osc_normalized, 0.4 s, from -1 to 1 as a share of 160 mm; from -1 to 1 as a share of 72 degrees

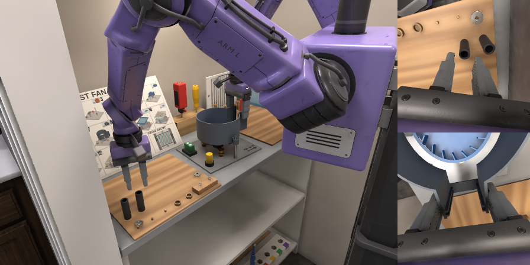R 403 -183 130, -1 0 -100, 94 -34 0, 70. L 458 317 100, -1 0 -100, 62 78 0, 31. Base. Camera -16 702 522, 51 -74 -44, -84 -55 -5

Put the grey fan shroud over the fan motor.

[0.000, 0.001, -0.058, 0.000, 0.000, 0.000, -0.28, 0.000, 0.000, 0.000, 0.000, 0.000, 0.000, 0.35, 0.000, 0.000, 0.000]
